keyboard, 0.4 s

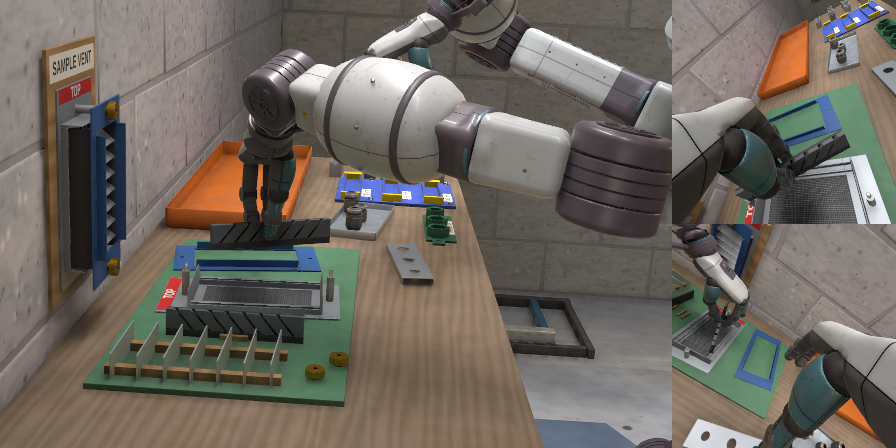R 104 253 1610, 0 100 0, -100 0 3, 119, tips 21 -14 152, 30 130 154, 6 130 155. L -83 394 1421, 0 100 4, 36 4 -93, 4, tips 21 -44 153, 30 -68 155, 6 -69 154. Base. Camera 512, 1 26 96, 100 -5 0

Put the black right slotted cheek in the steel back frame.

L> a10 f3 w17 e15 x4
